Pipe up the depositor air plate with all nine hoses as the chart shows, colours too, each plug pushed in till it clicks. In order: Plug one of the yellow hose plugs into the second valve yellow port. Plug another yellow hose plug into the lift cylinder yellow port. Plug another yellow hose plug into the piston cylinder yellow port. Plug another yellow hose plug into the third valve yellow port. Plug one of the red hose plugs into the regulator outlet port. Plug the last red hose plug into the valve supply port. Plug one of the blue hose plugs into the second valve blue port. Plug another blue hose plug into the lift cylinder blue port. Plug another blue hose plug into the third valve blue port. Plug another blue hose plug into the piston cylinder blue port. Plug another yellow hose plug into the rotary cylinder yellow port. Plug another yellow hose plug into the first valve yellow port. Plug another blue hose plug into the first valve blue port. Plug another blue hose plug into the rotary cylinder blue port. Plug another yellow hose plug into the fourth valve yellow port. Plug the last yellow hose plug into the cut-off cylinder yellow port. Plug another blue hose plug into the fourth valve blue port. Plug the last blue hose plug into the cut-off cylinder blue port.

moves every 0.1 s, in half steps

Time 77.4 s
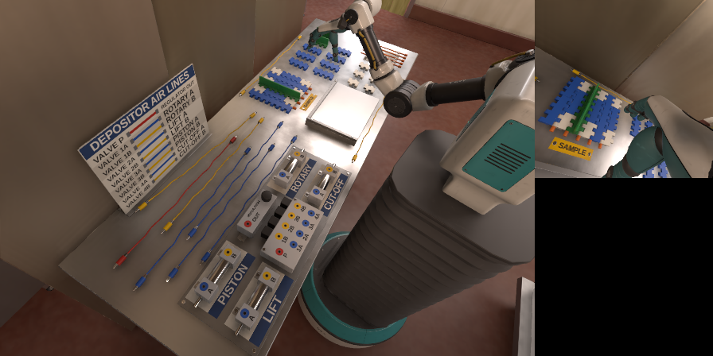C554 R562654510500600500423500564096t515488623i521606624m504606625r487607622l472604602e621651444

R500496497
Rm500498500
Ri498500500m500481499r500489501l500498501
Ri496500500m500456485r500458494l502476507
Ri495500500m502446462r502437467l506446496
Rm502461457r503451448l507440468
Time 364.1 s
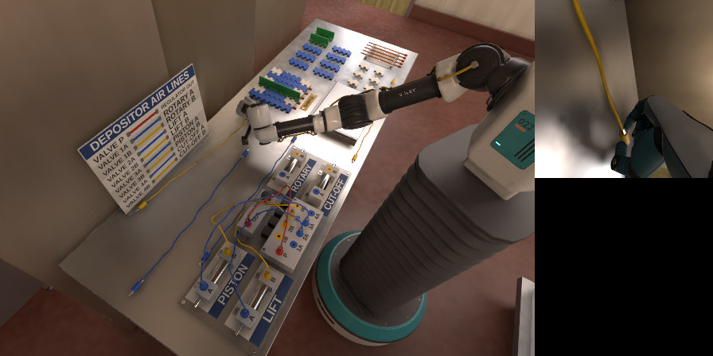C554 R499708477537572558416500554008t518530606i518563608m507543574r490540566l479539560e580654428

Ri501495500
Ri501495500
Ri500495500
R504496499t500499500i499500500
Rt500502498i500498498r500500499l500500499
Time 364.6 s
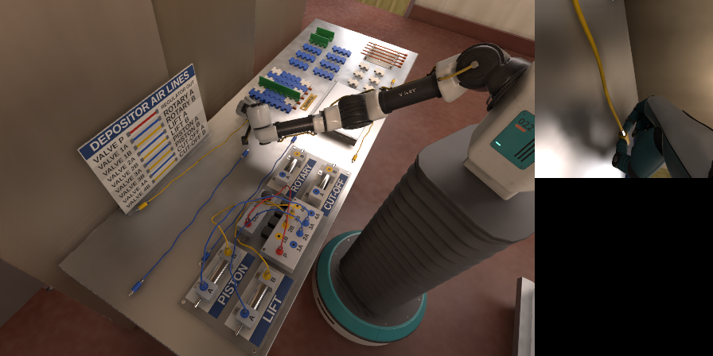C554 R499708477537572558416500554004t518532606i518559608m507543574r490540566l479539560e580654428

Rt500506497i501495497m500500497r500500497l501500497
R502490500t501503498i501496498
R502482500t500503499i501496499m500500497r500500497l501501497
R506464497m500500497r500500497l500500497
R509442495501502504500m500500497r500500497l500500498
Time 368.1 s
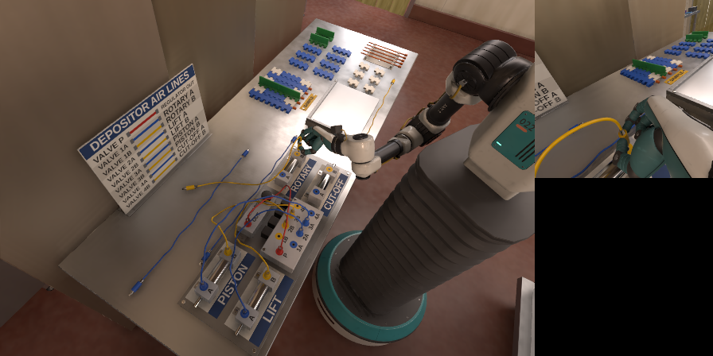C554 R539689421425566495492498600003t518533606i519558608m507545563r490543556l478542551e646672433

hold
hold
R497498496
R495498497
hold
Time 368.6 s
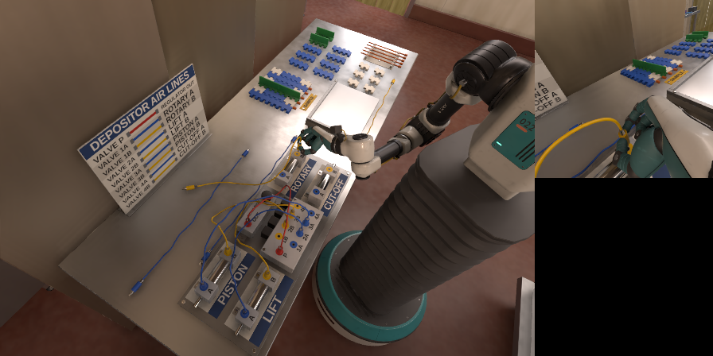C554 R538689420425566495492498600003t518533606i519558608m507545563r490543556l478542551e646673433

hold
hold
hold
hold
R499504496
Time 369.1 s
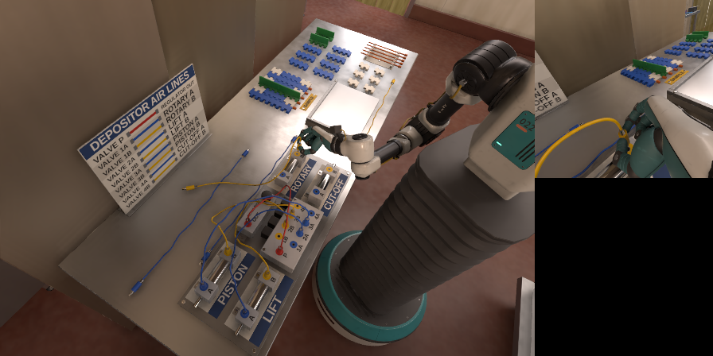C554 R538689421425566495491498600003t518533606i519558608m507545563r490543556l478542551e646673433

R499512496502500498500
R500514498
R500510498
R500508498
R500508498
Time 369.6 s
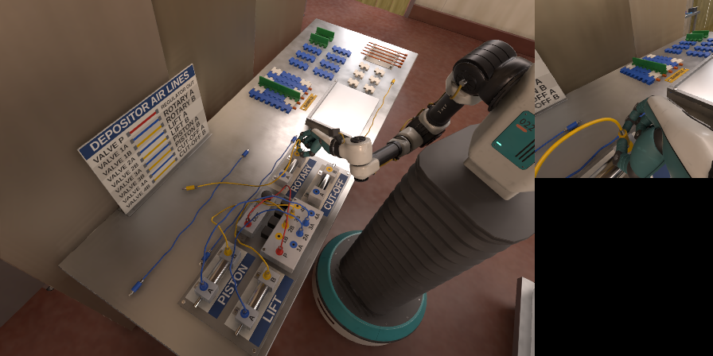C554 R538692420426567496491497600003t518533606i519558608m507545563r490543556l478542551e646673432

hold
hold
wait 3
R500500498
hold
hold
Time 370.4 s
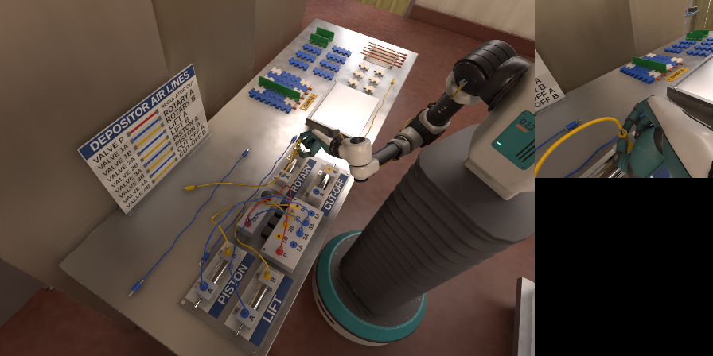C554 R538693421426567496491497600003t518533606i519558608m507545563r490543556l478542551e646673432

hold
R500504498t500504498i501494497
R500508498
R500514498t500506497i501493496
R499516496t499507497i501492496
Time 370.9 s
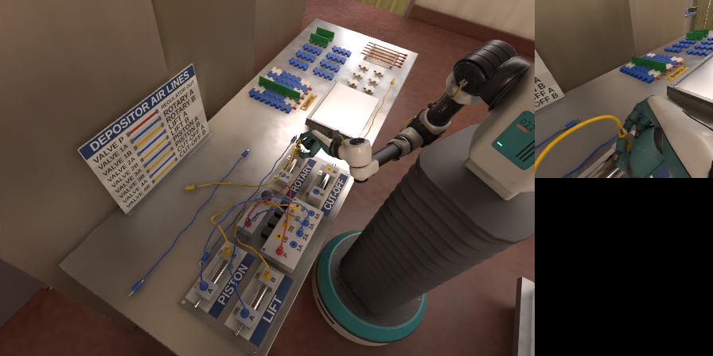C554 R538694421426567496491497600003t519533606i518558607m507545563r490543556l478542551e647673432

R499514496t499509496i502491495
Rt499510495i502489494
R498502498t499511494i502488493
R498498498t500513493i503487492
hold
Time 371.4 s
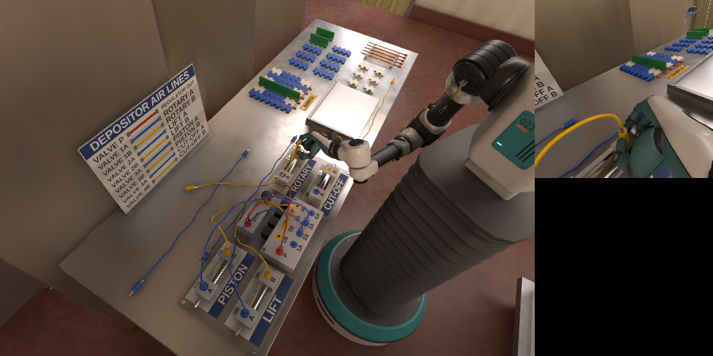C554 R538695421426567496491497600003t519533606i518558608m507545563r490543556l478542551e647673432

hold
Rt499509496i502490495
Rt499505498i501494497m500500499r500500499
R499494496
hold
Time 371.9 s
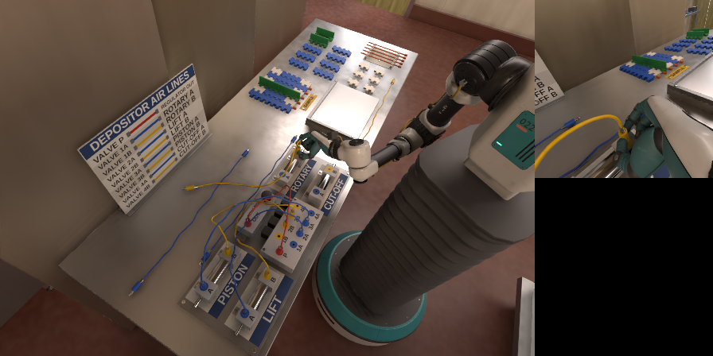C554 R538695420426567496492497600003t518533606i518558608m507545562r490543556l478542551e647673432

hold
hold
R500498498t500503498i501497498
Rt501500500i500499500
R500500498t500498500i500502500
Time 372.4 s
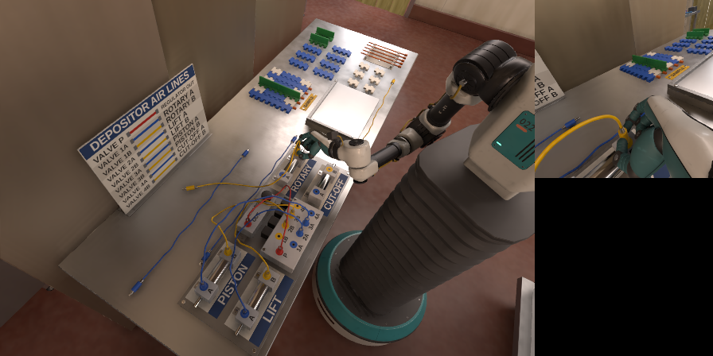C554 R538695420426567496491497600003t518533606i518558608m507545562r490543555l478542551e647673432

R500498498500500502500t500495501i499504500
R500496498498500512500
R502494498495500525500t500498500i500504500m500500502r500499501l500499501
R502494498492498533500m500499506r500499502
R502496498492498533500m500499509r500499505l500499504
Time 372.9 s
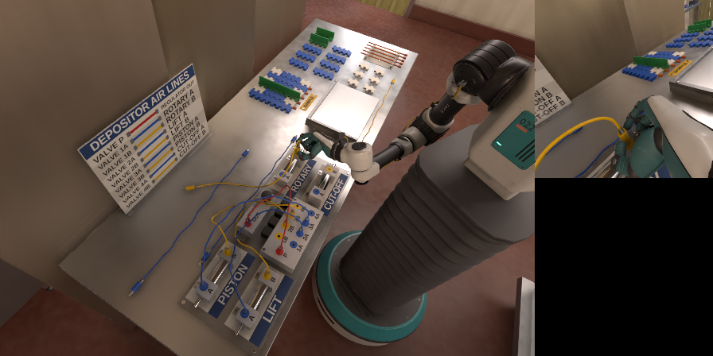C554 R538694420416554493491499600010t518529607i518564608m507544566r490542557l478541552e650672433

R502496498495498523500m500499507r500499504
Rt499501500m499500505r500499506l501499506
Rm499500503r500499505
Rr500499504l501499504
Rr500500502
Rm500500501
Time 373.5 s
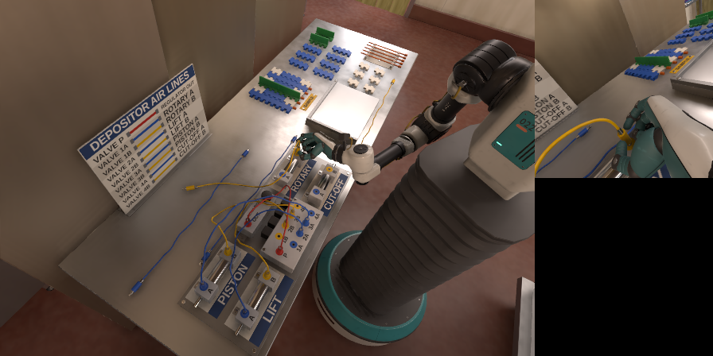C554 R538693420413548492491500600009t517530607i518564608m506543574r490540566l479539560e652671435

Rr500500501
R500500498
hold
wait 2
R498496498t500505500i500495500
R496496499500502498500
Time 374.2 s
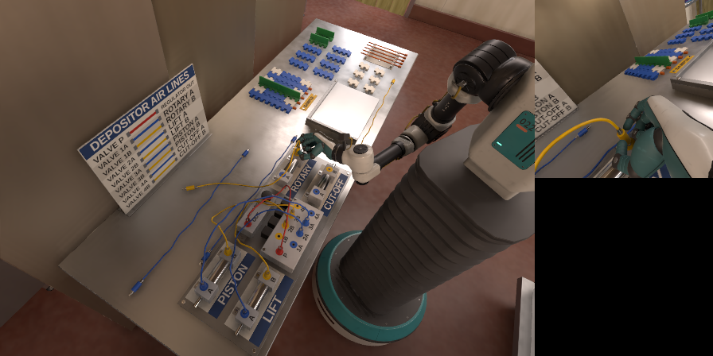C554 R538694421413548492491500600005t517532607i518562608m506543574r490540566l479539560e652671435

Ri500495500
Rt500499500i500494500
Rt500498499i500498499
R500500498t501502497i501496497m500500498r500500498l500500499
Rt501508495i501494495m500500497r500500497l500500497
